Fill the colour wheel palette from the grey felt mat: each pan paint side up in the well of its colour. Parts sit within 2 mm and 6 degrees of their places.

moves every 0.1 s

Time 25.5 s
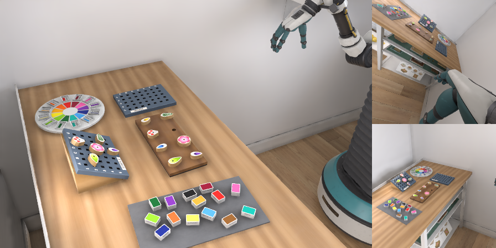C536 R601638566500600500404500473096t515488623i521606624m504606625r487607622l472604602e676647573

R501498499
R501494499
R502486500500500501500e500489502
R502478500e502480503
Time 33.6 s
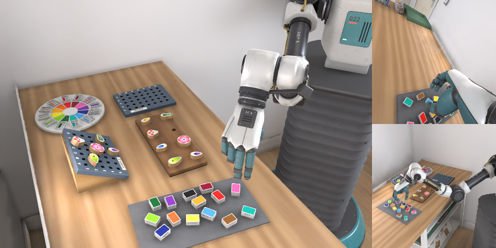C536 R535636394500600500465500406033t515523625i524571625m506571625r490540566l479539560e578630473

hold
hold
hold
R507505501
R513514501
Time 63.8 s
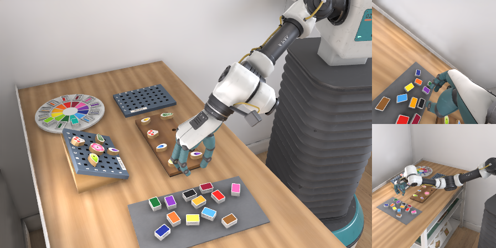C536 R507644403500600500410500457032t515523624i524571625m506571625r490540566l478539560e547630485

R509520498500489500500m500505500
R508533499500487500500
R506540500500489500500
R504539500500492500500
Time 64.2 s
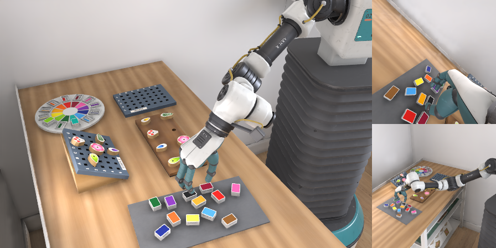C536 R510657402500600500417500445040t515519624i524575625m506575625r490540566l478539560e545635492

R503534500
R502526501
R501518502499500500500
R500511501
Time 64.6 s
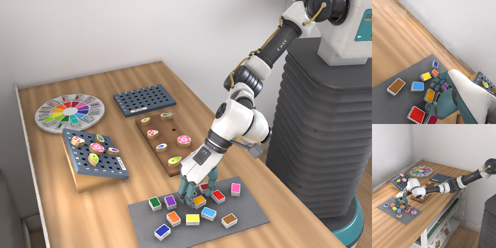C536 R510669402500600500419500442040t515519624i524575625m506575625r490540566l478539560e547639495

R500506501
hold
R501499501
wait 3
Rt500505500i500496500m500495500
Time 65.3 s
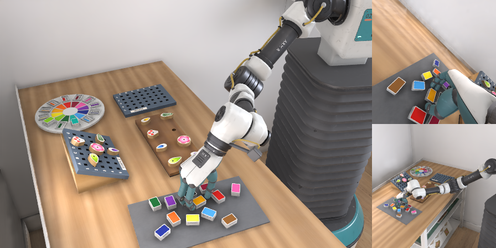C536 R510671402500600500419500442040t515519624i524575625m506575625r490540566l478539560e548639495

hold
Ri500496500m500495500
Rt500503500i500496500m500497500
Rt500504499i499498500m500498499
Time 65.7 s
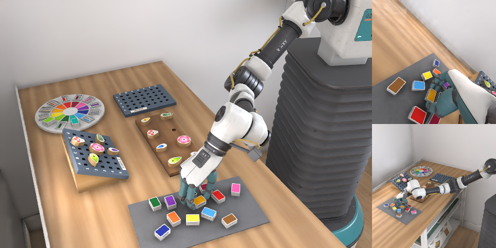C536 R510671402500600500419500442031t516524624i524570625m506569625r490540566l478539560e548639495

Rt500511498i499496499m500495498r500500497l501501498
Rt501516496i499493498m500492497
Rr500500497l501501497
R501493501i499493499m500492498r500500497
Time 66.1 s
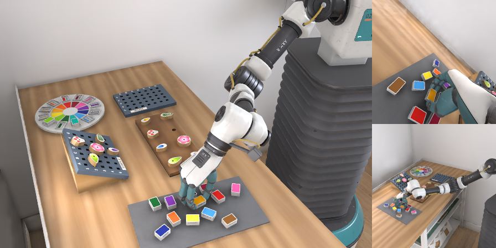C536 R510671402500600500419500442027t515526624i523569625m506569625r490540563l479540558e548639495

R501483501t501513497r500500497l500500498
R500469501r500500497l500500498
R497458502t501512497i500494498m499493498r500500497l500500498
R488453502500501500500t500510498i500495499m499495499l500501498
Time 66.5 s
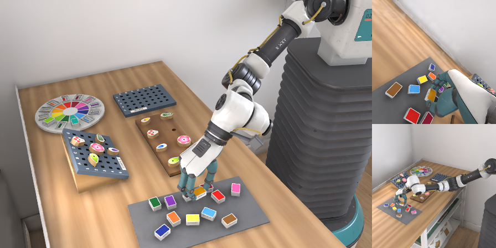C536 R510661402500600500419500442027t515526624i523569625m506568625r490540560l479540555e545635494

R475456501500503500500t500509498i500496499r500501497l500501498
R464464501501503500500t500508498l500501498
R458473501500503500500t500507498i500497499m500496498l500501498
R458482502r499501499l500501498
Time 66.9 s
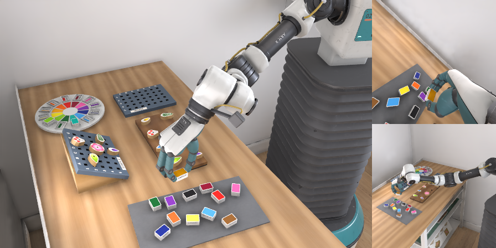C536 R496646402500600500417501445028t515525624i524569625m506568625r490541557l478541552e542626487

R463489502500501501500t500507499
R471493502500501501500t501510498i499496499r499501499
R481496501t501512497i499495499m500494498r500501499
R489498502500501501500
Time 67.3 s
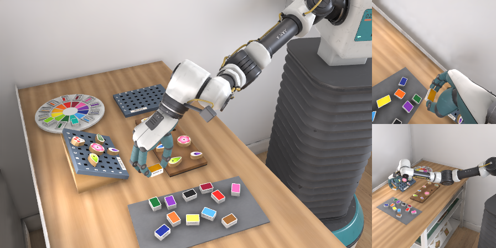C536 R482643402501600500416501446028t515526624i523569625m506568625r490542556l478542551e542620482

R496498502
hold
hold
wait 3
R502498502
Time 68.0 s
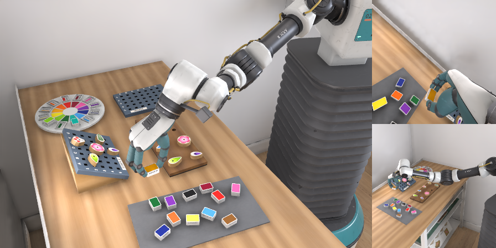C536 R481643402500600500416500446027t515526624i523569625m506568625r490543556l478542551e543619481

hold
hold
hold
B501498497
B503492487
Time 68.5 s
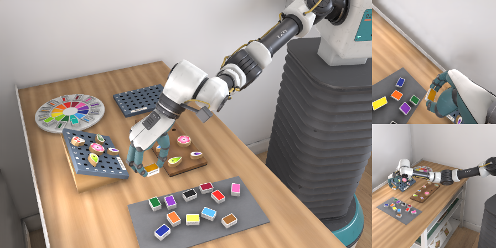C536 R481643402500600500415500447027t515526624i523569625m506568625r490543556l478542551e542619482

B505484473
B507476460
B509469448
B510463439
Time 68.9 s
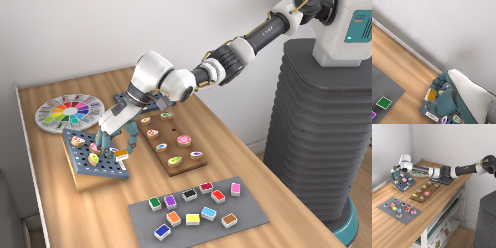C536 R456644418500600501410500457027t515526624i523569625m506568625r490543556l478542551e526619490

B511459432
B512456428
B512456428
B511457429
